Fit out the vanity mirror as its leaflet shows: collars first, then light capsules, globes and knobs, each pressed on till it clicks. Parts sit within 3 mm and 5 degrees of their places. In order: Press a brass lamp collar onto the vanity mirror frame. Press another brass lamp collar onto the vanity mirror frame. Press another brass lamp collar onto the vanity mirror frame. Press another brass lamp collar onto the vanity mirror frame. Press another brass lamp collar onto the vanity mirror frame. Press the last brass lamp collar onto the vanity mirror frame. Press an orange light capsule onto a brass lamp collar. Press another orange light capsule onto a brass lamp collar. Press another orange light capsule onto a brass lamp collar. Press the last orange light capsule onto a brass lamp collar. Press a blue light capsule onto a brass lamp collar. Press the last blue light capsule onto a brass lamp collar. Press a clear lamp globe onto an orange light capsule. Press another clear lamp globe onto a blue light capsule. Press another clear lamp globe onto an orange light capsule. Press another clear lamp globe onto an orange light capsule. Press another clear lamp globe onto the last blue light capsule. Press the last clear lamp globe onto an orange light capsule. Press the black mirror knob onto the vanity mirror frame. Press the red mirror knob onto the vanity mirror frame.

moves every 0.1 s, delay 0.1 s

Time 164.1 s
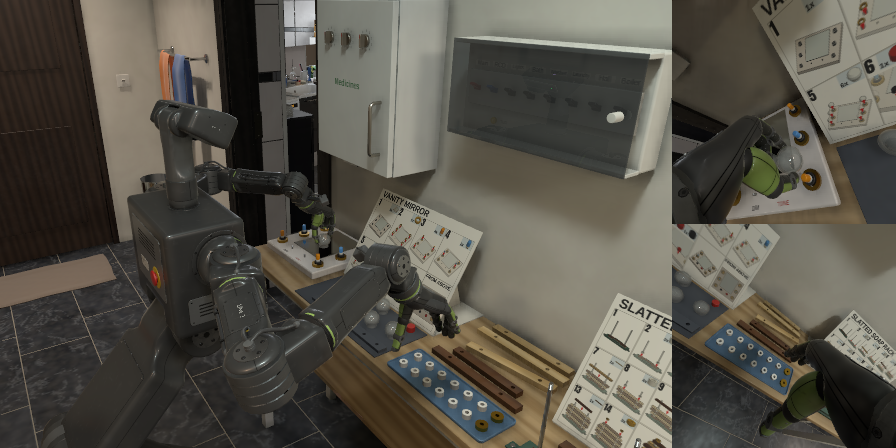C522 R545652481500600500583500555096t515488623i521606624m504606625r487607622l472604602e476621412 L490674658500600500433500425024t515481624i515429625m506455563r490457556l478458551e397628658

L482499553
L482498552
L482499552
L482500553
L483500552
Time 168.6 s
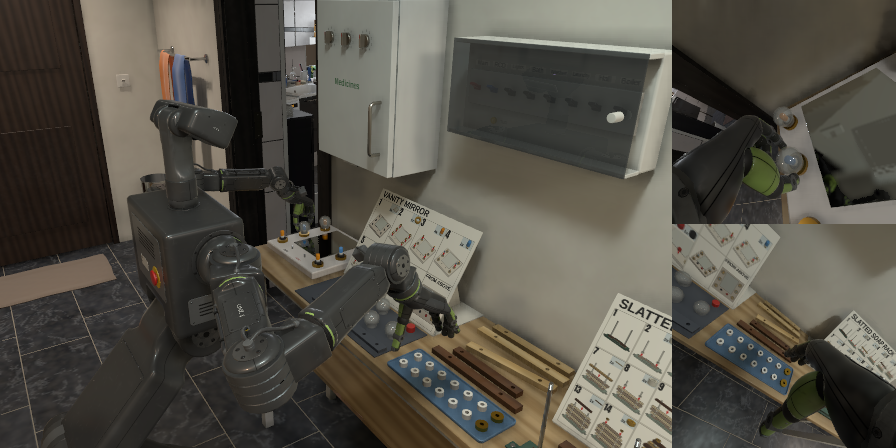C522 R545652482500600500583500555096t515488623i521606624m504606625r487607622l472604602e476621412 L473687709500600500433500425027t515483624i515426626m506455563r490457556l478458551e388632658

Lt500501500i500495500m500502507r500501504l500501503
Li500498500m500502508r500502507l501502506
L499495500m500500506l500501503
L499487500t500501500m500499504r499500503l500500503
L501479498500503500500i500499500r500500502l500500502
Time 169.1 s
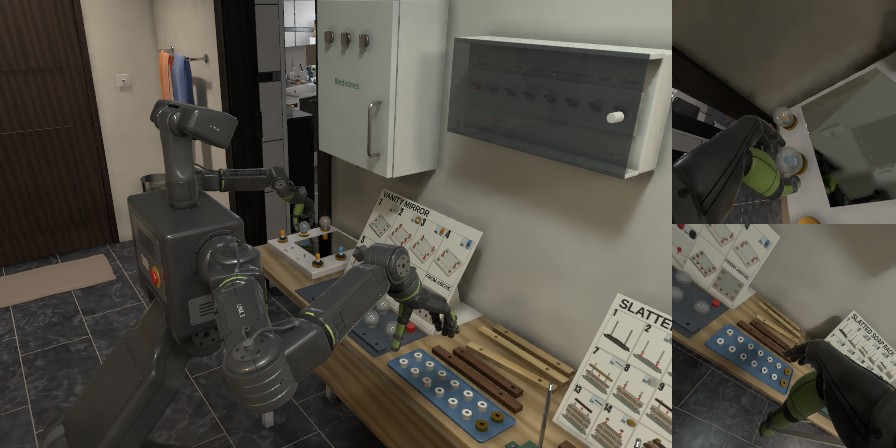C522 R545652482500600500583500555096t515488623i521606624m504606625r487607622l472604602e476621412 L473686709500600500434500425031t515485624i515421626m506457572r490459563l478461557e388631658

L503474493500506500500r500500502l501501502
L508478481500508500500m500500501l501500501
L515485467500510500500r500501501l500500501
L519493457500510500500r500501501l500500501e500497500
L521497454500510500500e505495501
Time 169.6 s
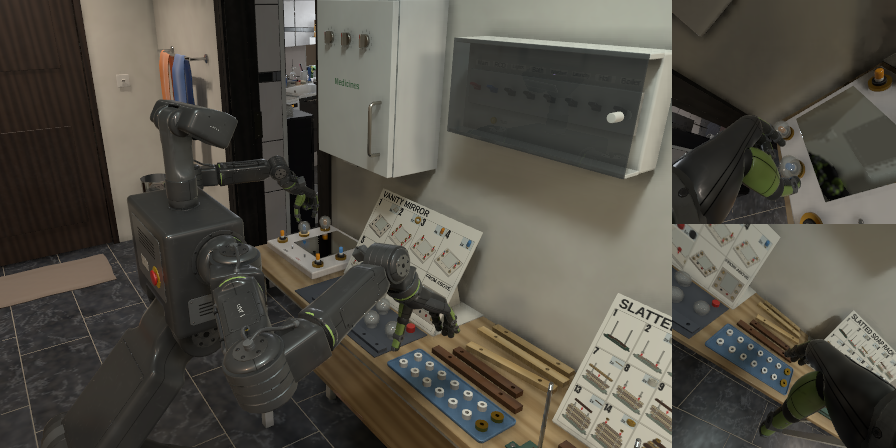C522 R544652482500600500583500555096t515488623i521606624m504606625r487607622l472604602e476621412 L478676699500600500424500435033t515486624i515420626m506456574r490460565l479461559e387628658

L522499452499511500500e509498501
L521500452499511500500
L521499453500511500500
L521500453500512500500
L522500453499512500500
